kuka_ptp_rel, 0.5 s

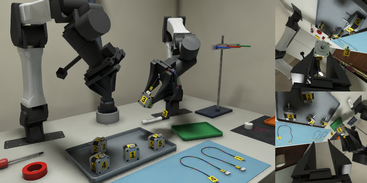R joints 20 6 82 73 56 -22, 338 -111 210, 6 62 -78, -76 54 37, 41. L joints 26 -13 123 27 39 -16, 282 51 163, 4 -88 -47, 90 24 -37, 42. Camera 939 -328 366, -87 44 -23, 45 89 -1

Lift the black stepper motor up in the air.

R: PTP_REL {A1 6.86, A2 5.45, A3 -10.10, A4 3.83, A5 -12.06, A6 -7.75}
R: GRIP(24.4)
L: PTP_REL {A1 -8.44, A2 11.88, A3 -13.84, A4 24.75, A5 -18.23, A6 -28.71}
L: GRIP(31.6)
